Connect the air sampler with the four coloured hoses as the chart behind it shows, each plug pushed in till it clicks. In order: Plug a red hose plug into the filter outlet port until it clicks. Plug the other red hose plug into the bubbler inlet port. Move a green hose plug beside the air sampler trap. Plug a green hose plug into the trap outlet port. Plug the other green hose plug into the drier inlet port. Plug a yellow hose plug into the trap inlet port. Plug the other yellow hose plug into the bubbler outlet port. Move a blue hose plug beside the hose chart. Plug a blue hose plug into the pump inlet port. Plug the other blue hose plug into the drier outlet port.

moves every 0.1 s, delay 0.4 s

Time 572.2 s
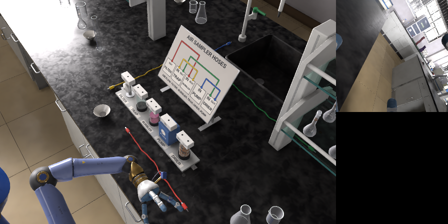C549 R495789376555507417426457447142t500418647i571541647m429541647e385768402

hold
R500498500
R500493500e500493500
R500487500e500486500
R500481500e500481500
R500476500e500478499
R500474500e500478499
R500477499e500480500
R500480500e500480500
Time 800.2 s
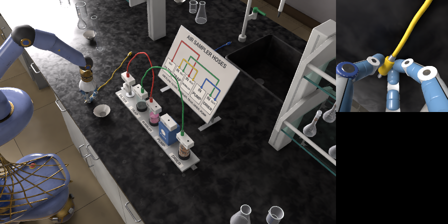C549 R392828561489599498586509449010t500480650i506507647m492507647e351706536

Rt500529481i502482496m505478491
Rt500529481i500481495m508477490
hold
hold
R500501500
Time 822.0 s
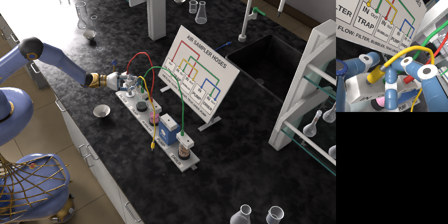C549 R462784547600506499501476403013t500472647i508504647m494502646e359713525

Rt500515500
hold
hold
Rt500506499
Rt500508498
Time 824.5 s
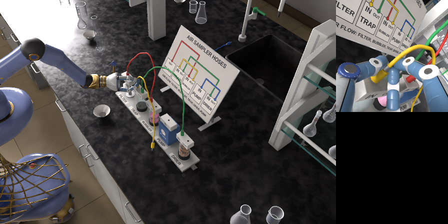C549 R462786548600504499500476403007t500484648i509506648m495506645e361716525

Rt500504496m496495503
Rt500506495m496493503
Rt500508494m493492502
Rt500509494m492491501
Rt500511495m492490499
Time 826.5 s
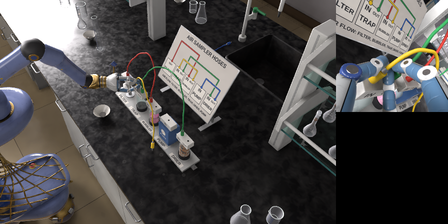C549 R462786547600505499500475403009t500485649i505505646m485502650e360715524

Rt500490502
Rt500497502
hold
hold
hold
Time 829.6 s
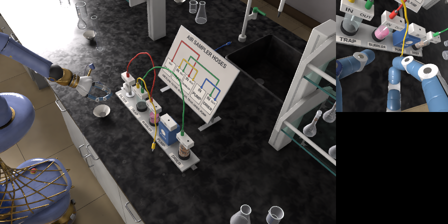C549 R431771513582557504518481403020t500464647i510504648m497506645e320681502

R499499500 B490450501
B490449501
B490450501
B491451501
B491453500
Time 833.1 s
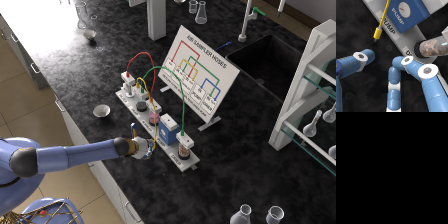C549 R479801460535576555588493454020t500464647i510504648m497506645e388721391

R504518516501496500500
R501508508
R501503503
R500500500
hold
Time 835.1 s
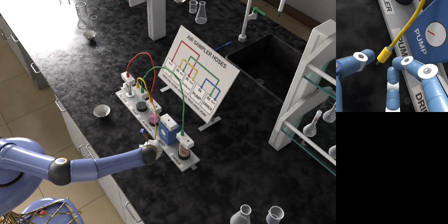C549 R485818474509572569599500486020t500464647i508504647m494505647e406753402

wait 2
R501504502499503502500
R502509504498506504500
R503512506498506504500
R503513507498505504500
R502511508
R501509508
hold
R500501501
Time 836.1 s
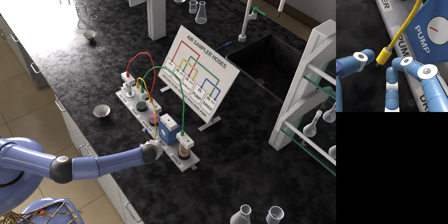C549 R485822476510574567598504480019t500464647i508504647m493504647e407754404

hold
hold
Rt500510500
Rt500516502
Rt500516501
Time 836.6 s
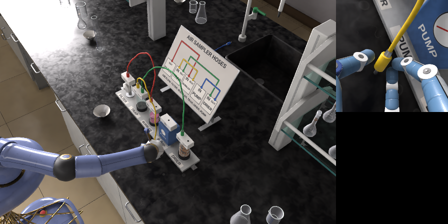C549 R486826478510575566597506478019t500464647i508504647m493504647e408756407

Rt500517499
Rt500521496i498499499m500499499
Rt500522494m500497498
Rt500525490i497493498m500493497
Rt500530485i497487496m501487496
Rt500531481i496481494m502481495
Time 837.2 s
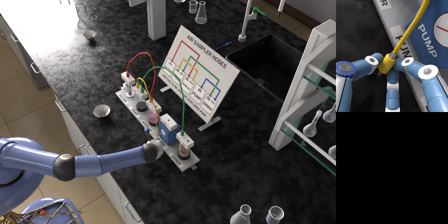C549 R486826479510575566597506478011t500479649i508506647m493507647e408756407

Rt500529481i495478492m505478494
hold
hold
Rt500486498i499490498m500490498
Rt500489497i499486496m500486496
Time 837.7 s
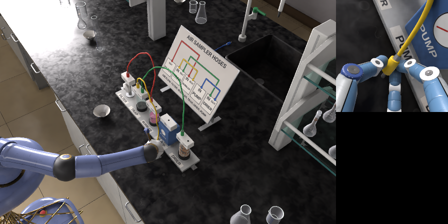C549 R486826479510575566597506478011t500485649i507511648m492510647e408755407

Rt500489496i498484494m500484494
Rt500489495i497488494m501489494
Rt500488495i497495497m502496497
Rt500483497i497505501m503506501
Rt500485501i498513504m502511504
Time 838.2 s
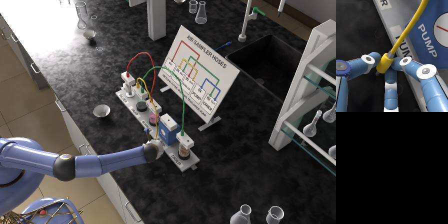C549 R486826478510575566597506478013t500472648i508500646m492500646e408756407

Rt500500504i500510503m501509503
Rt500511504
Rt500514502i500501500
Rt500509500
Rt500505500
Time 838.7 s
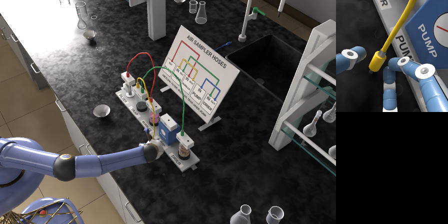C549 R486826479510575566597506478026t500450644i506502646m493502646e408756407

hold
hold
hold
hold
R498497501
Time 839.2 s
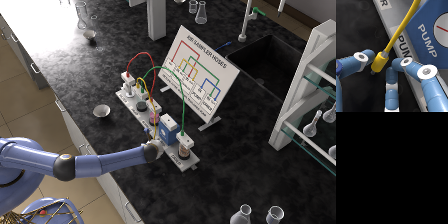C549 R486826479510575566597506478018t500465647i507504647m493504647e408756407

R495496502
R496497502
hold
hold
hold
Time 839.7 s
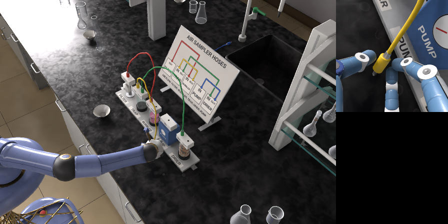C549 R486825479510575566597506478018t500466647i507504647m493504647e408755407

Rt500510500
Rt500516501
Rt500517501
Rt500517499
Rt500520496i500498499
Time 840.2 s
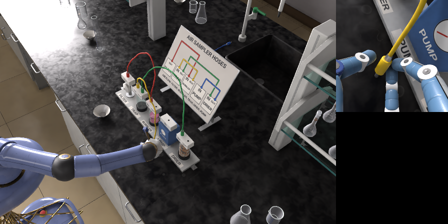C549 R485825479510575566597506478018t500466647i507504647m493504647e407754406

Rt500523493i499495498m501495499
Rt500527489i499490497m501491499
Rt500530483i498485495m501485497
Rt500529482i497479494m501480495
R500500500t500527483i494478492m504479493
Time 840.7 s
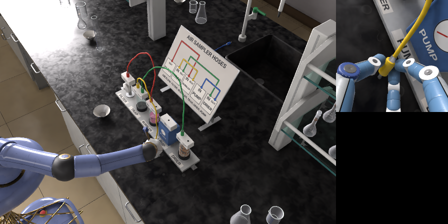C549 R485825479510575566597506478011t500482650i508509648m493509647e407754406

hold
hold
R500498500
R500496500
R500493500
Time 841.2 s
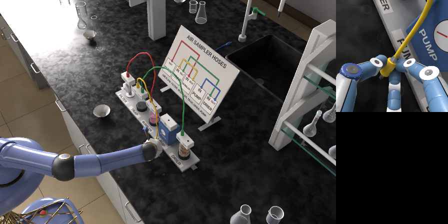C549 R485825479510575566597506478010t500484650i508509648m493509648e407754406

R500490500
R499486497501501499500
R498480493503501499500
R497470490509503496500e488494472
R497462489516504493500
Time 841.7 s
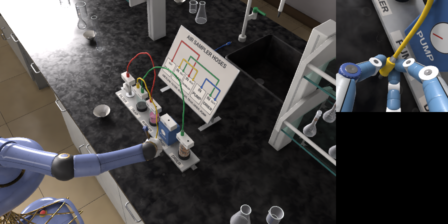C549 R485822479510575566597506478010t500483650i507508648m493508648e407753406

R496454494521505491500
R496450504523506490500
R496451518524507490500
R498457530523507491500
R500465540522506491500
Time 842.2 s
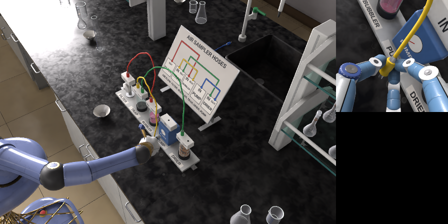C549 R484807475520562576596502473010t500483650i507508648m493508648e402749395

R501474547521505492500
R503484551518505493500
R504493550515504494500
R504501542510503496500
R505506533506502498500
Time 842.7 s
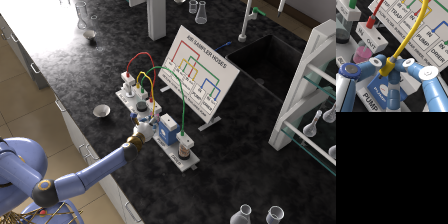C549 R483783490537523590592499462010t500483650i507508648m493508648e396758384

R505509524
R504510517
R502506509
hold
hold
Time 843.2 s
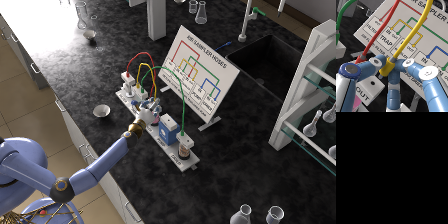C549 R486780511543503590590500457010t500483650i507508648m493508648e402776396

R500500500
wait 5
R497503495496500501500
R495506491493500502500
R497507494494500501500
R501506500
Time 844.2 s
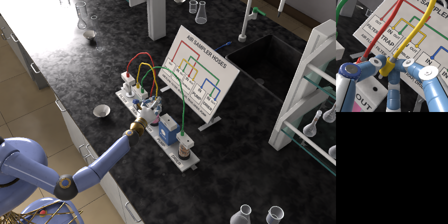C549 R487783515543502590590500457010t500483650i507508648m493508648e404779400

R502505502498500500500
R501504502498500500500
R501503501497500500500
R501503501495500500500
R500504501496500500500
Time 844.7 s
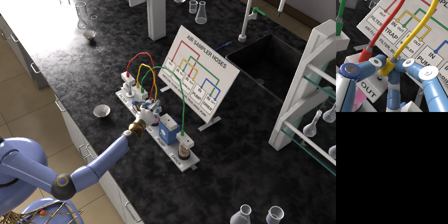C549 R486786513543509590590499457010t500483650i507508648m493508648e404774398

R500504501498500499500
R500505500501500498500
R500505499503500498500
hold
hold
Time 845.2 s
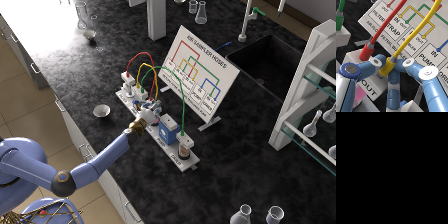C549 R487787513543514589590496457010t500482650i508508648m493508648e404769399

hold
R502502500
hold
R502502500500500500500
hold
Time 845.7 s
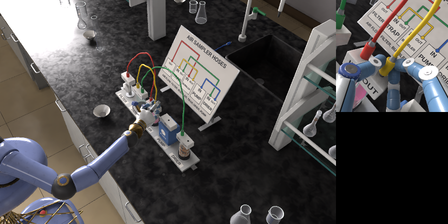C549 R486788513544511589590495457010t500482650i508508648m493508648e404774398

R502502500
hold
Rt500490499i499495499m500496499
Rt500489496i499492498m500493498
Rt500489496i499490496m500491496
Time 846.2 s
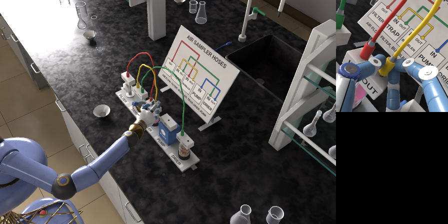C549 R487788513543511590590495457009t500482650i507508648m493507648e404774398

Rt500489495i497491495m499492496
Rt500489500i496493495
Rt500494503i495497497m498496500
Rt500499504i494500498m498499502
hold
hold
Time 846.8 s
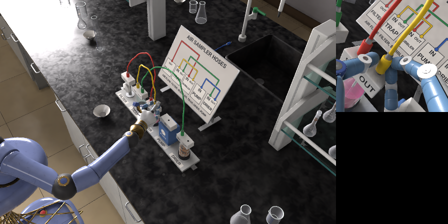C549 R488788512544511589590495456014t500470646i508501646m493502645e404774398

hold
hold
R499497502500499498500
R500494502500499496500
R500493501499499495500t500501500i502501502m502502500
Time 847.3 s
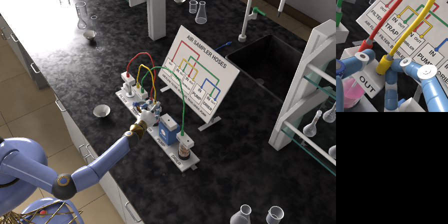C549 R487788512544511589590495456018t500464649i506503646m493503646e404774398

R499493501499499494500i505503504m505503499
R500494501500499493500i508504505m508504498
R501495500500499494500t500503499i502501501m503500499
R500495500499499494500t500504499i499499499m500499500
R499495500499500494500t500505498i497498498m498498500
R497496502500500495500
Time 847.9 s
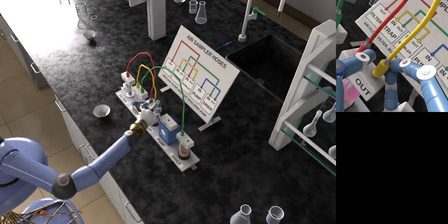C549 R488786513543509590590488458018t500465649i506504647m492505647e404774399

R495497503500500496500
Rt500501500
R499499500
hold
hold
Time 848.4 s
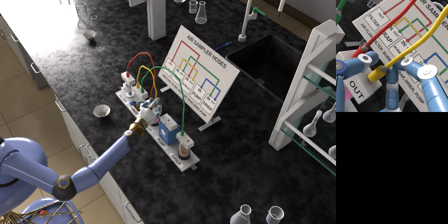C549 R487783513543505590588477459015t500470647i508504648m493504647e403777399

hold
hold
Rt500502500
Rt500515500
hold
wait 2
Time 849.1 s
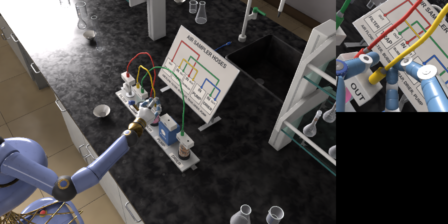C549 R486783513544505590588476459015t500471647i508504647m493504647e403778398

Rt500504499
Rt500506498
Rt500507497
Rt500507496
Rt500507496
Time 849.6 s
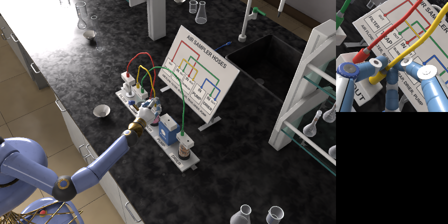C549 R486783513544505590588476459006t500485648i507505647m493505647e403778398

Rt500506496
hold
Rt500504497
Rt500504498
Rt500503499
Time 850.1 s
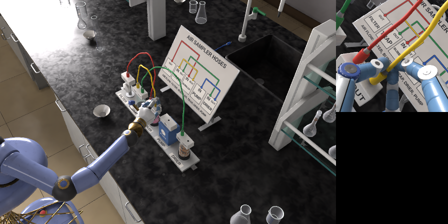C549 R486783513544505590588476459005t500487646i507506647m493505647e403778398

R500501500t500502500
R500503500t500502501
R500505500
R500507500t500502501m500498500
R500509501t500501500m499496500
R500510501t500501498m496494501
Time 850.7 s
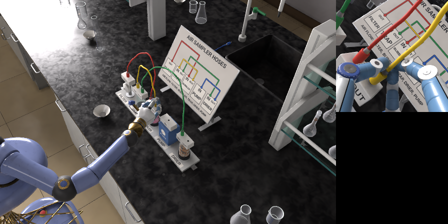C549 R486783513544505590588476459005t500487646i507506647m493505647e403778398

R501510500t500501497m495492501
R500512500t500501495m492490500
R500512499m490489500
R500513498
hold
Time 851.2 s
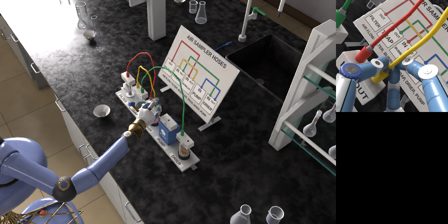C549 R486785513544504590588476458006t500486648i510506648m495506646e403780399

hold
R499509499
R499505498
R500501498
R499499498t500504502m498499501
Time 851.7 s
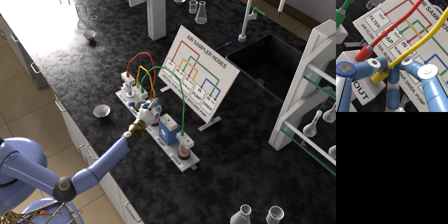C549 R486785514544503590588476458006t500484645i509505648m495505646e403781399

R499499499t500507503m497499501
Rt500511502
Rt500511501i499499499m497497500
Rt500509498m498495499
Rt500506495m498492498
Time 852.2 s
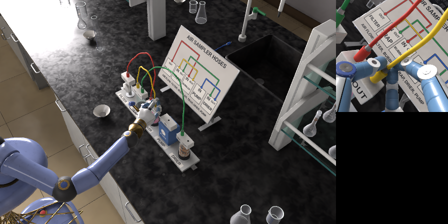C549 R487784513544504590588476458006t500484647i508505648m493505647e403779399

Rt500487499m499490498
Rt500489498m500488497
Rt500489497m500488497
Rt500484499m500489498
Rt500488502m500491498
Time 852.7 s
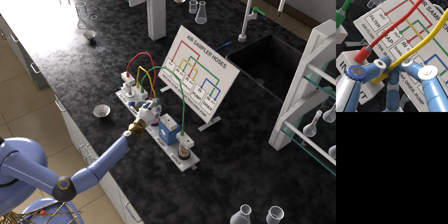C549 R486784513544505590588476459004t500488649i507506647m493506647e403779398

Rt500492503m499492499
Rt500499502m499494499
Rm499496499
Rm498497498
Rm498499498
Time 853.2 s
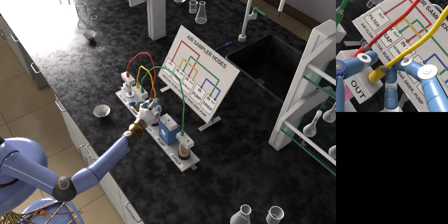C549 R487784513544505590588476458016t500467649i508504647m493502647e403779399

Rm498499498
Rm498499499
Rm498498500
R499500499m499497501
R501498498m499496502
R502497497m501494502
R499497499m502494501
R496498501m504496500
Rm504499498
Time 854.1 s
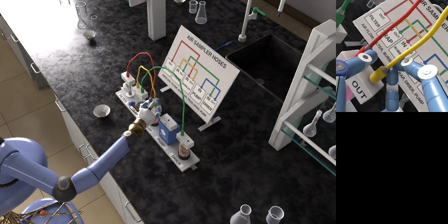C549 R487784513544505590588476459018t500467650i508505647m492505646e403779398

Rm503502497
Rm498506499
Rm496508499
Rt500502499m500502498
Rt500503498m501498499
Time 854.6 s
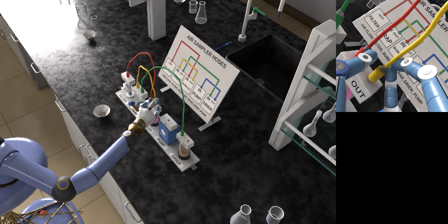C549 R486783512544505590588476459016t500467650i507505647m493502649e403778398

hold
Rt500502498m501497500
Rt500504499
Rt500516499
hold
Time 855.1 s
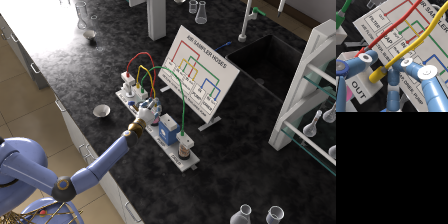C549 R486783513544505590588476459017t500469649i507505647m492507646e403778398

Rm501499500
hold
Rt500505499
Rt500507498m503498499
Rt500508497
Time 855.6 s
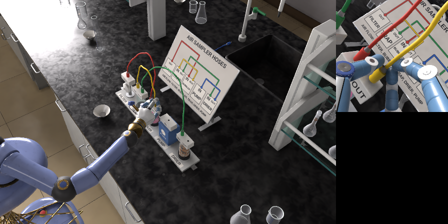C549 R486783513544505590588476459010t500479647i507505647m492505647e403778398

Rt500509495m504496498
Rt500509494m505495497
Rt500509494m505494496
hold
hold
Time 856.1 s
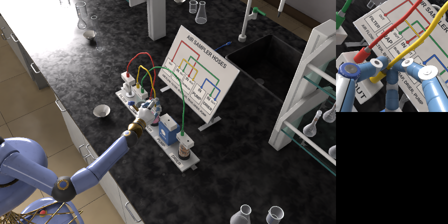C549 R486783513543505590588476459006t500486648i507507647m492505647e403778398

R500501500
R500502501
R501503501
R501506501
R500508501
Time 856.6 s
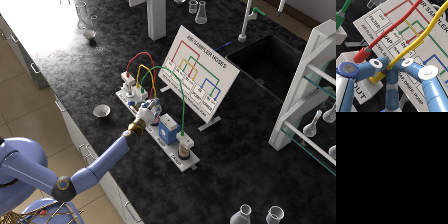C549 R486783513544505590588476459005t500486646i507507647m493505647e403778398

R500509501
R500511501t500500502m497497501
R500511500t500499503m494494502
R500509499t500499503m491491502
R500509500m489489501
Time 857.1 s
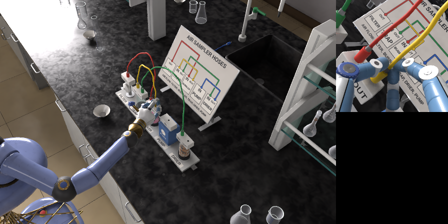C549 R486784513544504590588476459005t500487646i508507647m495506646e403779399

Rt500501500m487488501
Rt500502498m486488500
hold
hold
hold
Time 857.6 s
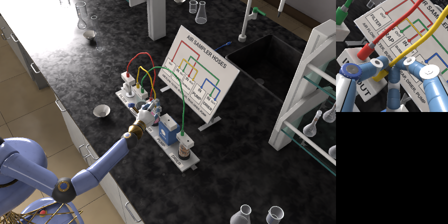C549 R486786513544504590588476458007t500486649i510508649m496506647e402781399

hold
hold
R500506500
R500503500
R500500500
R500498500m498499501
